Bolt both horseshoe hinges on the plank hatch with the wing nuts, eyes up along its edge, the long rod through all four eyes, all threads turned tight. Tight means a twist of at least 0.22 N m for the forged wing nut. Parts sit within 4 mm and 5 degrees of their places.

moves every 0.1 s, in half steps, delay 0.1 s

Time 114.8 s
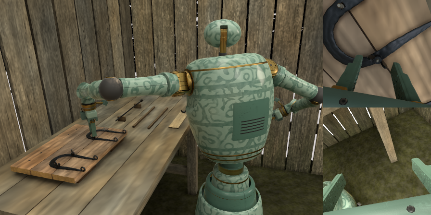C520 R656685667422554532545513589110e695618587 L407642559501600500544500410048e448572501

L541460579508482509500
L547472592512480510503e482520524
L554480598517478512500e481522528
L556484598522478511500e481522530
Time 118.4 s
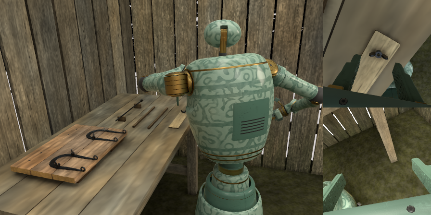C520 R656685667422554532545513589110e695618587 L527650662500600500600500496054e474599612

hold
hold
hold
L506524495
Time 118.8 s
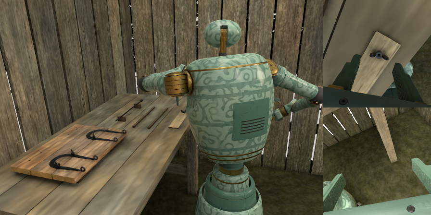C520 R656685667422554532545513589110e695618587 L526650663500600500600500496054e474599612

L510546495500502500494
L507550496
L502540499
L501522498
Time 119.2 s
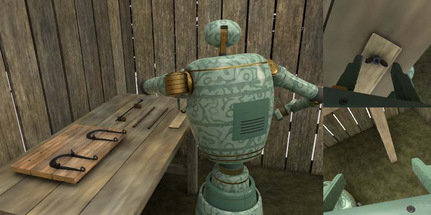C520 R656685667422554532545513589110e695618587 L528658662500600500600500495048e476603611

L499506498501500498500
hold
hold
hold
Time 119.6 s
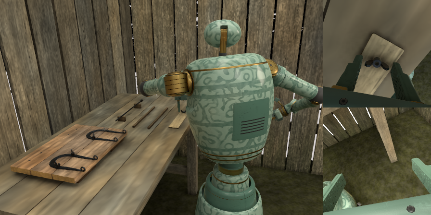C520 R656685667422554532545513589110e695618587 L528660662500600500600500495048e475605611

hold
hold
L500500500
L502500501
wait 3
L500498500500500500479
hold
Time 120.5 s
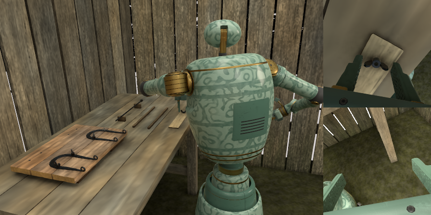C520 R656685667422554532545513589110e695618587 L528660662500600500600500495048e476605611

hold
hold
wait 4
L499486498e500500500
L499464498
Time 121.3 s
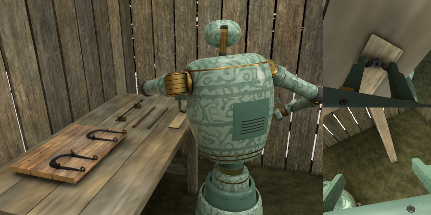C520 R656685667422554532545513589110e695618587 L528660662500600500600500495037e476605611

L487444496502496501500
L467434490502488499500
L444432483506480495500
L425434477510472495500
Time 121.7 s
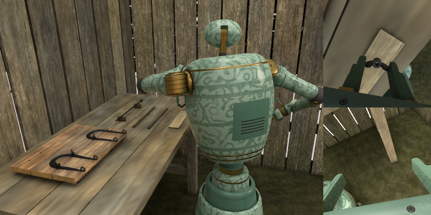C520 R656685667422554531545513589110e695618587 L521646660502600503600498503037e468599608

L414440472512468493500
L411448469517466493500
L406456465519464491500
L403466462521462492500e431514404
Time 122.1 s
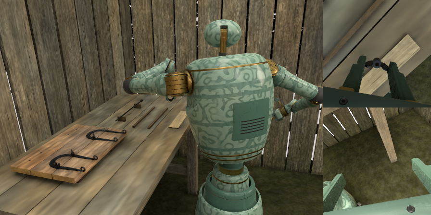C520 R656685667422554532545513589110e695618587 L502635654505598517596490527037e451597592

L401474460523462492500
L403480456521462494500
L402484451516462496500
L404488446511462497500
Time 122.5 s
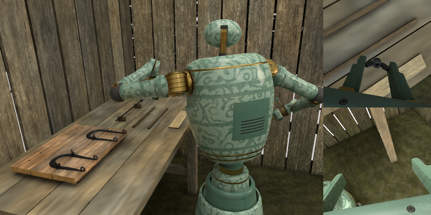C520 R656685667422554532545513589110e695618587 L481630644503594533584479551037e439599569

L403492441507462498500
L406494438502462499500
L406498436501462498500
L408502430499460498500
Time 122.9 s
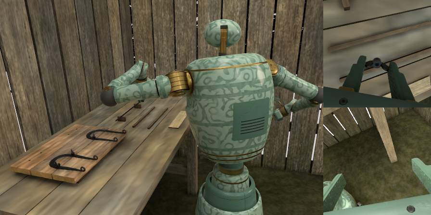C520 R656685667422554532545513589110e695618587 L463629633496593537568476569037e435597552

L410504425493460496500
L413504421487460494500
L417506421483460493500
L421508417478460489500
